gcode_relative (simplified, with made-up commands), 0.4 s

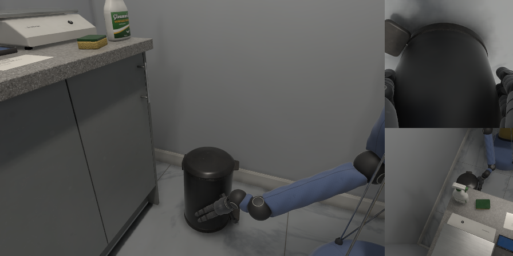R 644 -266 126, 43 -41 -80, 69 72 0, 152, tips 0 -100 173, 15 90 178, -15 93 177. Camera 463 592 1060, 29 -83 -48, -94 -33 0

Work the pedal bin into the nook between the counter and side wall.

G91 G1 X52.9 Y-41.9 Z-0.2 A-0.3 B-0.5 C2.1 S152.3
M100 (thumb) 0.0 5.7 2.8
M100 (middle) 0.0 -1.2 0.0
